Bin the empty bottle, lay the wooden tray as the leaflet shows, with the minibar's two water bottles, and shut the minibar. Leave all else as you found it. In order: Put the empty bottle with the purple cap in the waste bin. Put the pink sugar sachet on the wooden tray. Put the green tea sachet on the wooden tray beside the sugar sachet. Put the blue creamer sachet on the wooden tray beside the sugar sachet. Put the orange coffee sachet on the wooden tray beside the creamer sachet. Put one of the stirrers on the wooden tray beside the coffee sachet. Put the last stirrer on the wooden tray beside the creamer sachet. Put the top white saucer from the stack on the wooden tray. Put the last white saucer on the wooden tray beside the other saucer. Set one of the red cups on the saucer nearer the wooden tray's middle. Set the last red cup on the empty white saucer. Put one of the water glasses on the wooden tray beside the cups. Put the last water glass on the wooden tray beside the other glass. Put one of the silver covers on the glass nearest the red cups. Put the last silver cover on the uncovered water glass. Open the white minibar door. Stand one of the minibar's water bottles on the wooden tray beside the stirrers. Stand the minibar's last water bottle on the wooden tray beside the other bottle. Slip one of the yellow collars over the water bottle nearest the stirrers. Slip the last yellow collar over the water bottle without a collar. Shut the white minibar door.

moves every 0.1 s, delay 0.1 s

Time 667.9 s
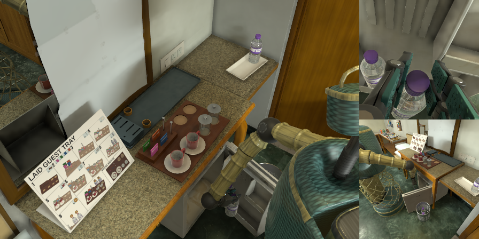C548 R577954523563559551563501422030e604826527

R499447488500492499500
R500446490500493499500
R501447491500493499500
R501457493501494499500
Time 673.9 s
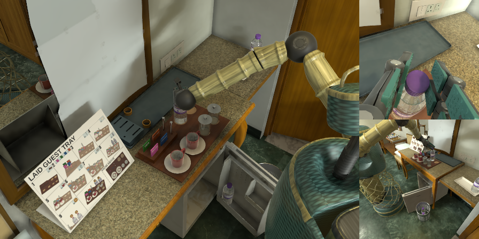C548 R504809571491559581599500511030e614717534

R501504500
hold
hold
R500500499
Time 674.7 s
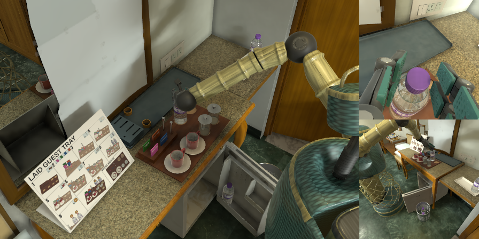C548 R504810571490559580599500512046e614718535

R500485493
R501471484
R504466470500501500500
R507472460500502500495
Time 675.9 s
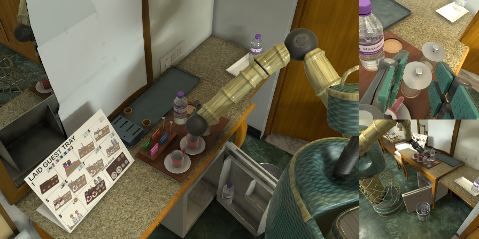C548 R531815538518558579597501477041e611711529

R539536477499516499500
R539537478500515500500
R537539480500512500500
R535541482500509499500
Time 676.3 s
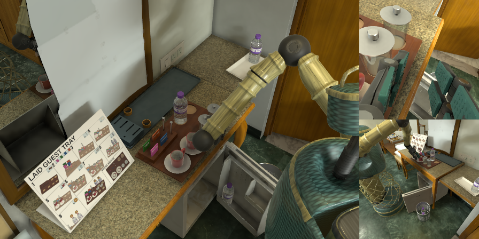C548 R547831528535559573590501456041e608720532

R533543485500506499500e497530511
R531545487499503500500
R528547490499502500500
R525548493
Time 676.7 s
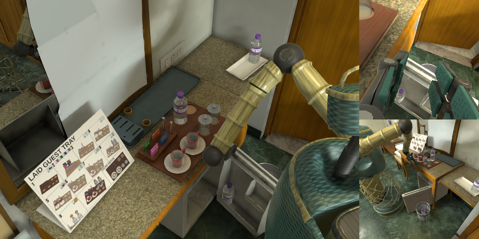C548 R562850522540559570587500450041e606732536

R520550496
R517552498
R513553501e493541504
R508553503e494543503
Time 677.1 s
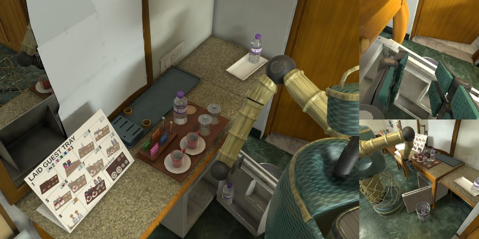C548 R570873521541558570586500449041e602748538

R506555505e494545501
R504553507
R502553509
R501553510500500501500e512555506
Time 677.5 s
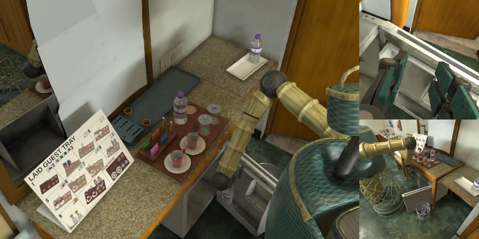C548 R573897524542558570586500449041e599767539

R500552512500501501500e516557506
R500554514e508547499
R498552514499500501500e501541493
R497552514e500540491
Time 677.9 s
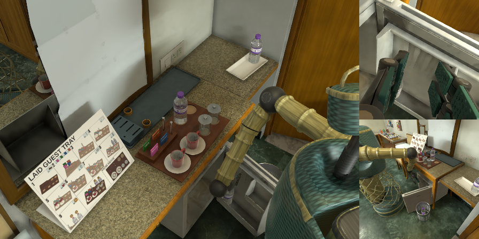C548 R573921530543558569585500447041e602790539

R497552515500501501500e503543490
R498553515e515553492
R498552515500501501500e516551490
R498552516e508546485
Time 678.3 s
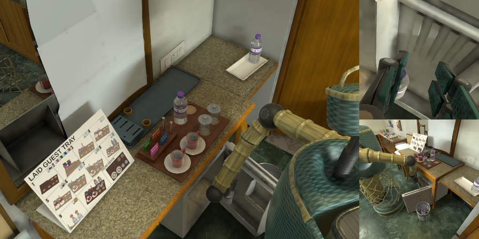C548 R572945537544558568584500445041e605811535

R495551517
R494549517499500501500
R493538516
R493525513
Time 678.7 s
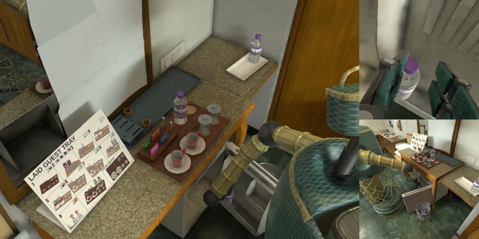C548 R570967544545559567583499444041e606831526

R496512508
hold
hold
hold
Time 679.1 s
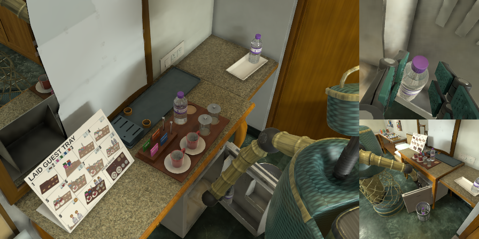C548 R569972547545559567583500445041e606837522

R506505507
R511510514
R512511515
R510510512
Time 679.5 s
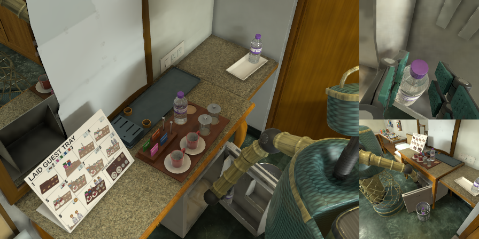C548 R572974551545559567583500445041e608838522

R508509512
R507509511
R507508510
R506507508
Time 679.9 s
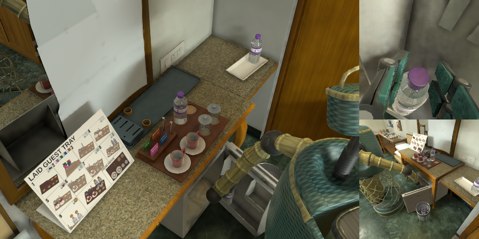C548 R575979556545559567583500445041e610841521

R503504505
hold
hold
R500500500500500500460
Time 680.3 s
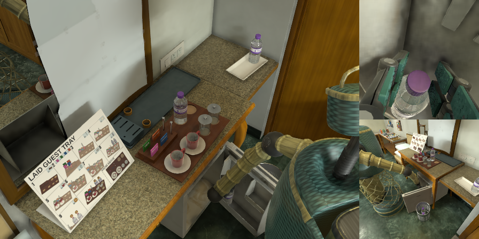C548 R577980558544559567583500445041e611843521

hold
hold
hold
hold
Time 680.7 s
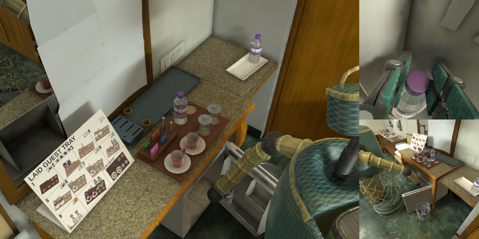C548 R577980558544559567583500445030e611843521

hold
R500487500
R501475500
R500468502
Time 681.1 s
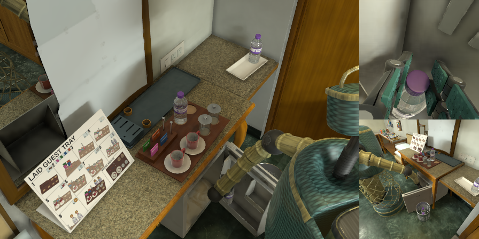C548 R577977558544559567584500445030e612841522

R499467498
R494471489
R490479478
R484486465
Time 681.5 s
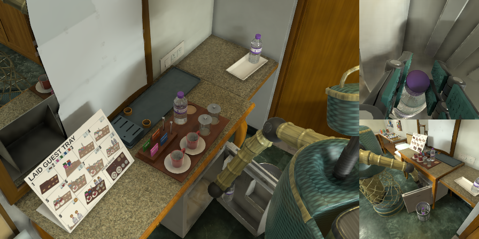C548 R575965554544560567584500445030e611829530

R481489457
R485483455501501499500
R491474459501502500500
R500464466500503500500
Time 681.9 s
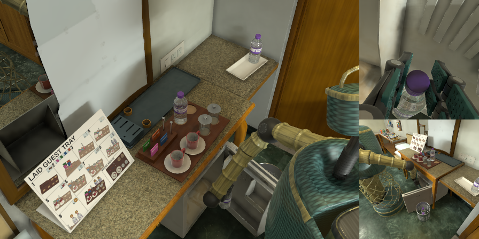C548 R569958536545559567583500444030e605826527

R508456475500504499500
R511453479500505499500
R512453480501505500500e507473516
R512452479501505500500
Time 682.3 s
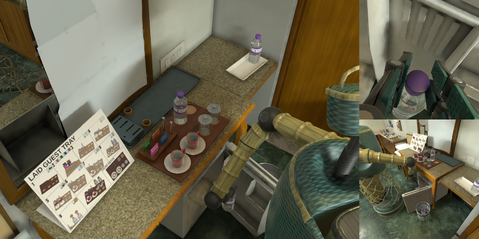C548 R572939524548559564580500440030e604815533

R511455481500505499500
R509464485500504499500
R506475489
R503486494
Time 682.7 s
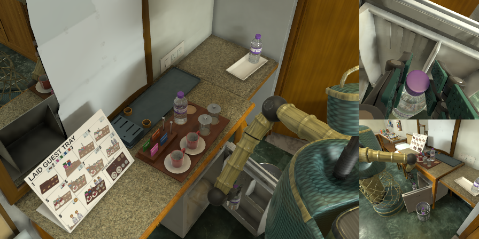C548 R576922516551560562577500436030e607803539

R501495499501501499500
hold
hold
R501483505
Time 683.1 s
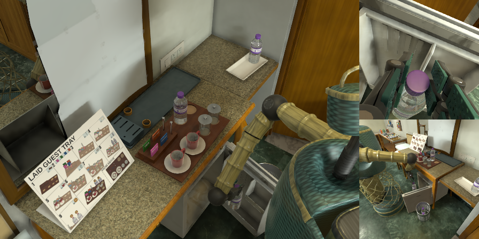C548 R577920516553559562576500435030e607802539

R501466510
R501455514
R502449515e515462515
R502447516e518460515
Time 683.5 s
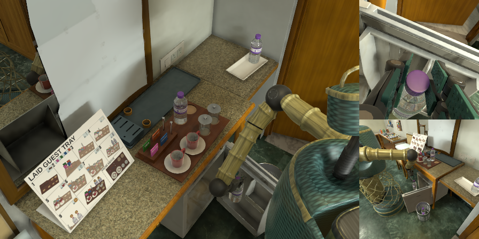C548 R577905520552559562576500435030e610791543

R502447517e517457513
R502447517e515454510
R502447517e516454508
R502446517e517457506
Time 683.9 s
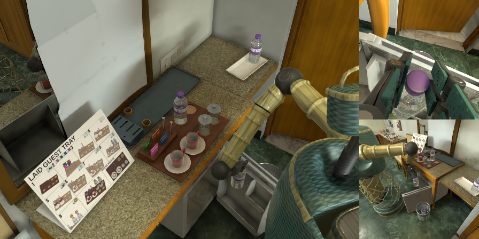C548 R578882527552559561576500435030e618773549

R501446516
R502448516
R501446517
R502447516e521461500
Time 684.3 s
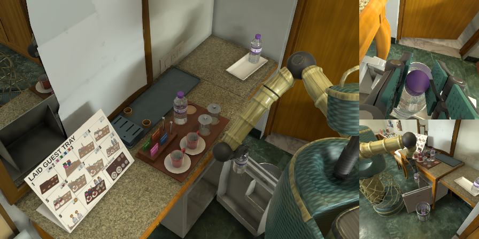C548 R579858535552559561576500435030e626753552

R502447516e522464499
R501447516
R501447515501498500500
R499447511501493500500
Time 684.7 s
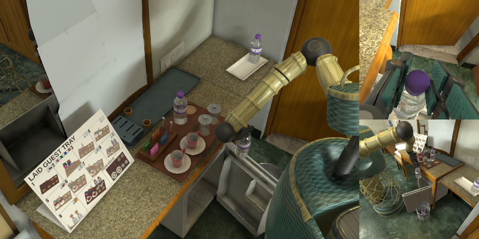C548 R580835542552559562577500436030e637735551

R497449506500488500500
R494457501500484500500e512451481
R490463498501482500500e501439470
R483462497501482499500e498442467
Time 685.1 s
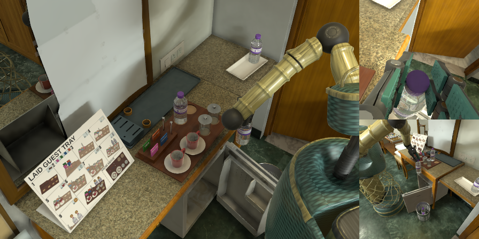C548 R578815544538559571588500452030e645716546

R476459498500484499500e504458475
R470458502500487500500
R467457506500489501500
R464457505501489500500
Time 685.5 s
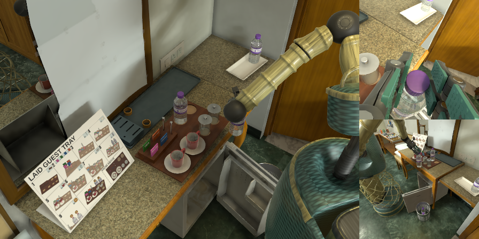C548 R566797544521559578596500474030e646696535

R464458505501489500500
R465462513501488500500
R465468524500487501500e509497500
R465481534500485501500e509507508
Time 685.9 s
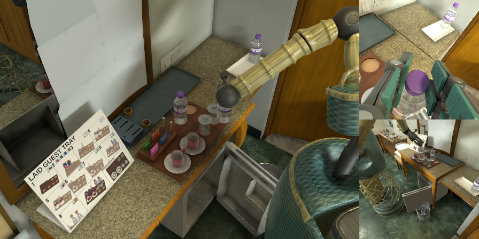C548 R551780548508559580600500491030e648688529

R465492541500484500500e507513512
R465500543501483500500
R464501543501482500500
R465503542500482500500
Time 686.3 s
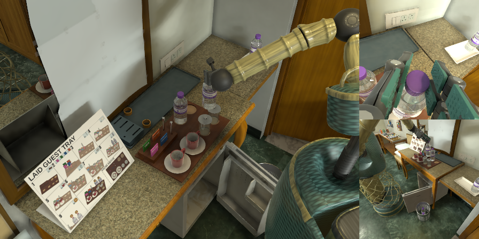C548 R535776566488559580599500515030e650693534

R466506542500483500500
R469517538500484500500e499529518
R473529533500486500500
R482542523500491501500
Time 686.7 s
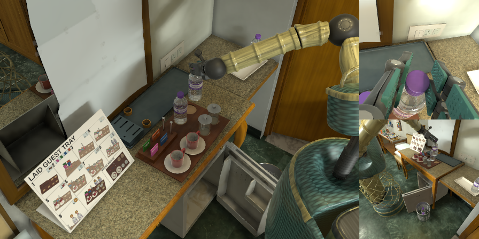C548 R520781584469559575592500539030e650703540

R490549512500495500500
R496543503e493527512
R500532499500499500500e496520509
R502518499
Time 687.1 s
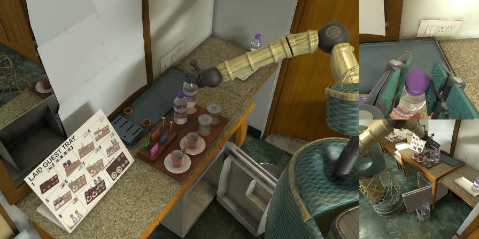C548 R515800589464559572589500545030e646716546

hold
hold
hold
R501505498
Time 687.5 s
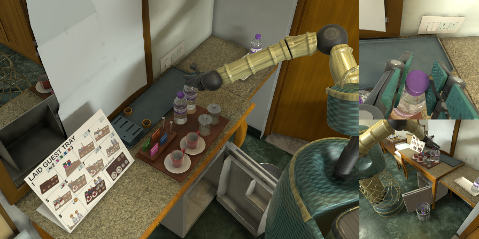C548 R516803589463559572589500545030e645718548

R501510496
R500510496
R500507498
R500505500
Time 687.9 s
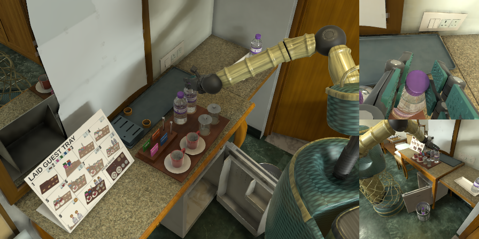C548 R516807588463559572589500545030e645720548

R500505500500500500516
R500503499
hold
hold
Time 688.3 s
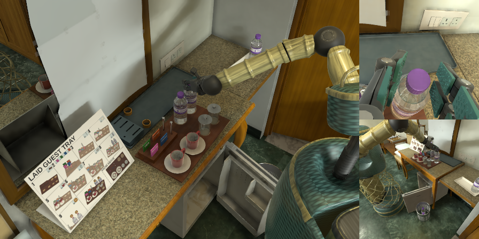C548 R516809588463559572589500545046e644721548

hold
hold
R500500500
hold
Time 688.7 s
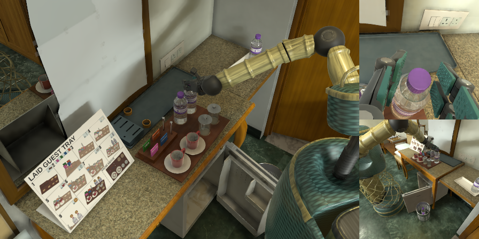C548 R516809588463559572589500545046e644721548

hold
R502490496
R504479491
R506469489e511482494
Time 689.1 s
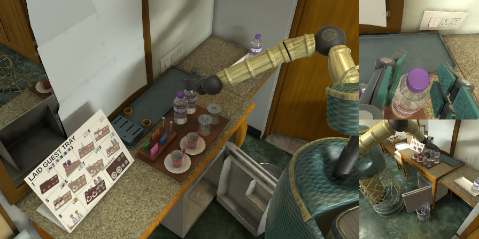C548 R516806587463559572589500545046e644720548

R505467489e512481493
R503472494e508484494
R501480498
R499490500
